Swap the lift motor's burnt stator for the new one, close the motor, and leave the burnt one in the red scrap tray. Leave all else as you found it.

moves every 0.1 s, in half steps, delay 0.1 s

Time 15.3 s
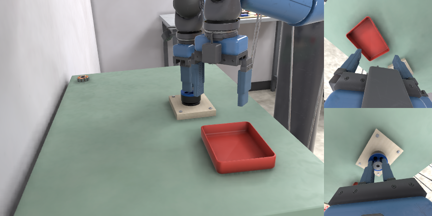C524 R516581454500600500550500587025e553536523 L528567398500600500421500561094e597524435

R502500500500390500500
R502500500500390500500
R502500500500390500500
R502500500500396500512
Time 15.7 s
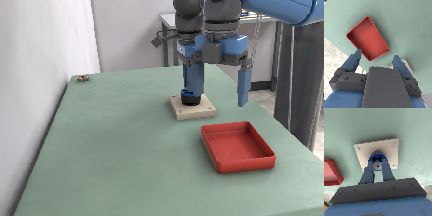C524 R516581454500600500460500592025e553536523 L528567398500600500421500561094e597524435

R502500500500434500500
hold
hold
hold
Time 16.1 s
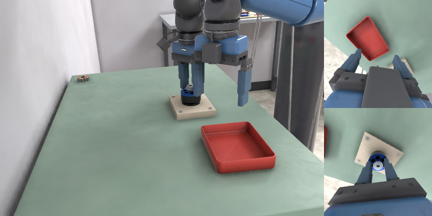C524 R517581454500600500427500569037e553536523 L528567398500600500421500561094e597524435

hold
R500500500500546500500
R500500500500592500500
R500498500500608500500
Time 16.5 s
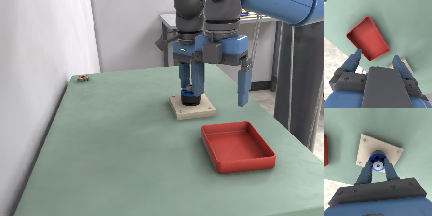C524 R517582454500600500455500589037e553536523 L528567398500600500421500561094e597524435

R500498500500610500500
R500500500500610500500
R500500500500610500500
R500500500500610500500
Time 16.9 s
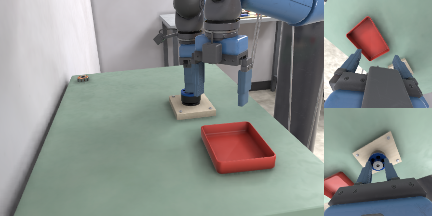C524 R517581454501600500535500594037e553536523 L528567398500600500421500561094e597524435

R500500500500610500500
R500500500500610500500
R500498500500612500500
R502498500500610500500
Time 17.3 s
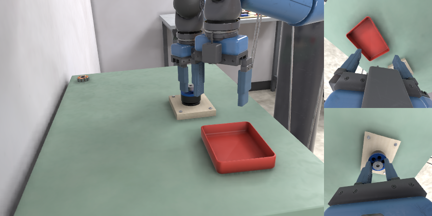C524 R516581454500600500593500536037e553536524 L528567398500600500421500561094e597524435

R502500500500610500500
R500500500500610500500
R500500502500610500500
R500500502500610500500
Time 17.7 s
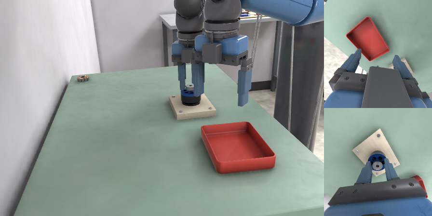C524 R517581454500600500590500456037e553536524 L528567398500600500421500561094e597524435

R500500500500610500500
R500498500500610500500
R500498500500612500500
R500500500500610500500
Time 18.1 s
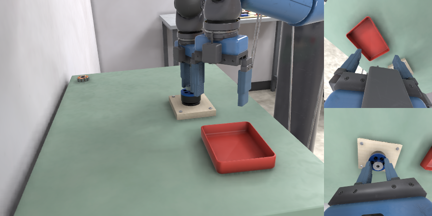C524 R517581454500600500527500404037e553536524 L528567398500600500421500561094e597524435

R500500500500610500500
R500500500498610500500
R500500500498610500500
R502500500500610500500
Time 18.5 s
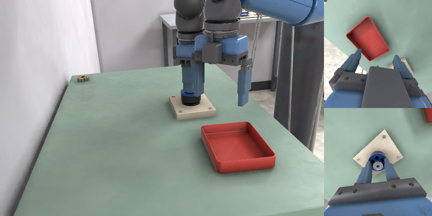C524 R516582454500600500447500415037e553536524 L528567398500600500421500561094e597524435

R502498500500610500500
R500498500500610500500
R500500500500604500500
R500500500500564500500
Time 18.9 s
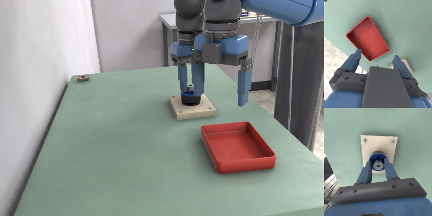C524 R517581454500600500402500481037e553536523 L528567398500600500421500561094e597524435

R500500500500522500500
hold
R500500500500500500463
hold
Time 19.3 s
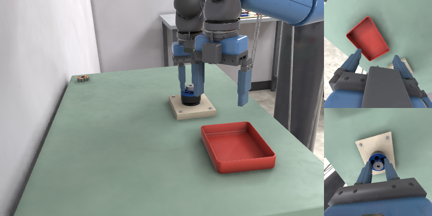C524 R517581454500600500400500491037e553536523 L528567398500600500421500561094e597524435

hold
hold
hold
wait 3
R502498500500454500500
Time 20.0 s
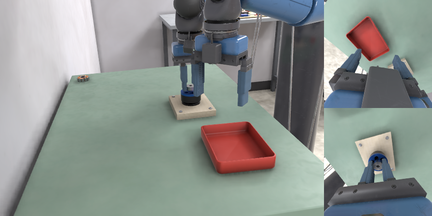C524 R516582454500600500400500491025e553536523 L528567398500600500421500561094e597524435

R502498500500406500500
R502498500500390500500
R502498500500390500500
R502498500500390500500
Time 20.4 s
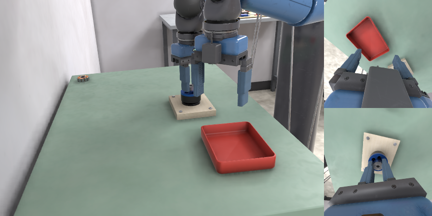C524 R516582454500600500427500432025e553536524 L528567398500600500421500561094e597524435

R502498500500390500500
R502498500500390500500
R500498500500390500500
R500498500500390500500
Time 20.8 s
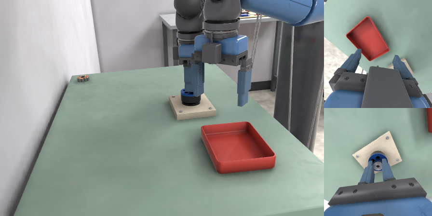C524 R516581454500600500501500400025e553536524 L528567398500600500421500561094e597524435

R500498500500390500500
R502498500500390500500
R502498500500390500500
R502498500500390500500
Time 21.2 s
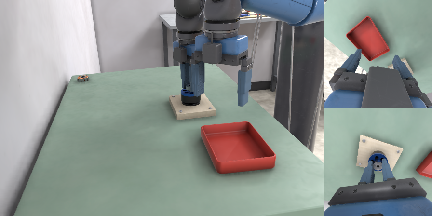C524 R516581454500600500575500434025e553536524 L528567398500600500421500561094e597524435

R502498500500390500500
R502498498500390500500
R502498498500388500500
R502498498500388500500
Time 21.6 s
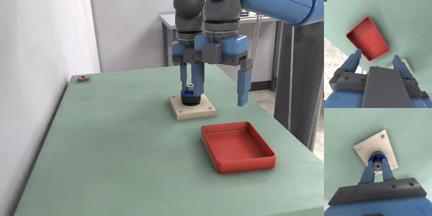C524 R516581454500600500599500511025e553536524 L528567398500600500421500561094e597524435

R502498498500390500500
R502498500500390500500
R502498500500390500500
R502498500500390500500
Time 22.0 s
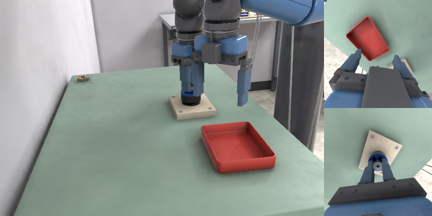C524 R516581454500600500558500581025e553536523 L528567398500600500421500561094e597524435

R502498500500390500500
R502498500500390500500
R504498500500388500500
R504498500500388500500
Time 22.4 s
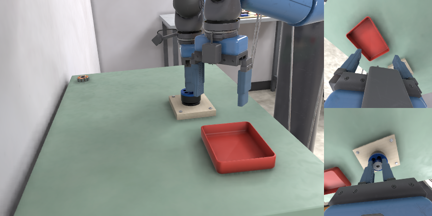C524 R516581454500600500479500598025e553536523 L528567398500600500421500561094e597524435

R504498500500398500512
R502498500500436500500
hold
hold
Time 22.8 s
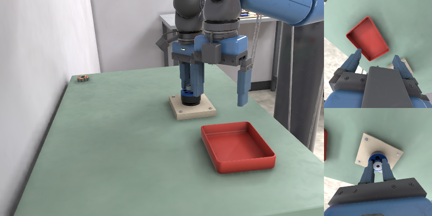C524 R516581454500600500429500570027e553536523 L528567398500600500421500561094e597524435

hold
R500500500500500500500
hold
hold
